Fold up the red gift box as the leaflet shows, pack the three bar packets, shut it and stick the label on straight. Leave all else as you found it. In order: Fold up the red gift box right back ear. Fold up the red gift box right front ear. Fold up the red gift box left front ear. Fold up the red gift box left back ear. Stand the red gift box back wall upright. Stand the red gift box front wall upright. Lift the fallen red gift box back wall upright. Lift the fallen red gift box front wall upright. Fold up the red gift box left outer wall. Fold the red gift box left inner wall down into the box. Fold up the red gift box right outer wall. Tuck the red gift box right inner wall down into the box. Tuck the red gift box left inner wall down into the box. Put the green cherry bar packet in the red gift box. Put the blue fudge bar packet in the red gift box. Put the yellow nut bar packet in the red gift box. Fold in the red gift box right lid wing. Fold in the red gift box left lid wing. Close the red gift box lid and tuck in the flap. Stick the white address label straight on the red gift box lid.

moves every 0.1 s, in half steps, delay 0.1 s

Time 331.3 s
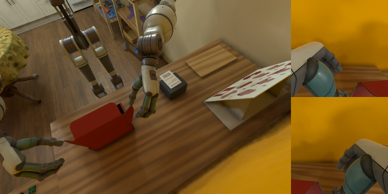C558 R409615270567570525546487412051t521522653i530594655m505594655e279608356 L479616311445571456450513585051t522477653i530407655m506406655e521586469

R514518499497464497500 L499518488496534499500e514470464
R516516498495464497500 L495516487496534499500e496502464
R517524502495464497500 L489524486496536499500
R516528509494462493500 L485526489492540500500
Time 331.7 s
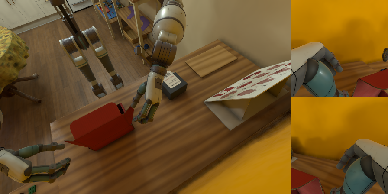C558 R412619269560570539566483427051t521522653i530594655m505594655e286606349 L478619308436570469472516595051t522477653i530407655m506406655e524579462

R516528515496460493500 L480528492490542500500
R511524514497472495500 L481524498492530500500
hold
hold
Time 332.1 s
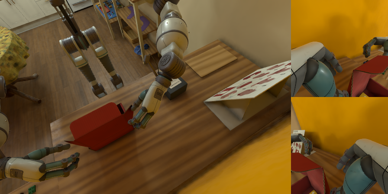C558 R415624272552569551581478446051t521522653i530594655m505594655e295607345 L474624307430569483497522598051t522477653i530407655m506406655e518587454

R498498502500500500500
hold
hold
hold
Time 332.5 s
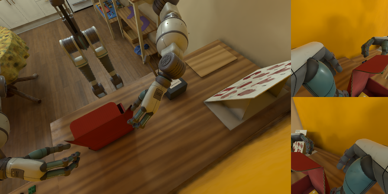C558 R415624272552569551582477447051t521522653i530594655m505594655e296607345 L474624307430569483498522597051t522477653i530407655m506406655e518588454

hold
R500500500 L500500500
hold
R500502498
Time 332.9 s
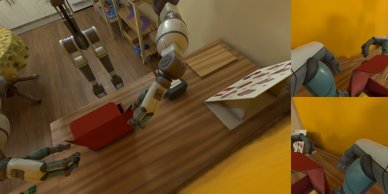C558 R415624272552569551582478447051t521522653i530594655m505594655e296607345 L474624307430569483498522597051t522477653i530407655m506406655e518587454

hold
hold
hold
R505500513500498500500 L488500503500502500500
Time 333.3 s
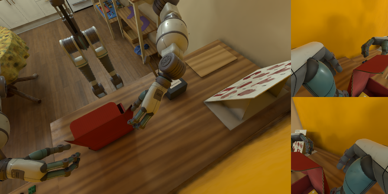C558 R415625272552569551582478447051t521522653i530594655m505594655e296607345 L474624307430569483498522597051t522477653i530407655m506406655e518588454

R508500527 L477500505500504500500
R510500535500496500500 L469500507500506500500
R507500533500496500500 L469500507500506500500
R513500532 L469500501
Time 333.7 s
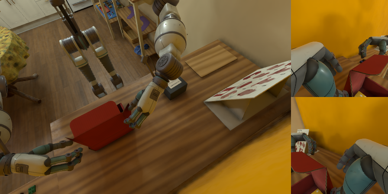C558 R416624277551569552583478448051t521522653i530594655m505594655e295608346 L470624308430569485501522597051t521478653i530407655m506406655e517588454

R519502529 L469500497
R524502525 L470500492
R526502523 L470502492t501499501
R518502515500500500500t502502500 L480502494
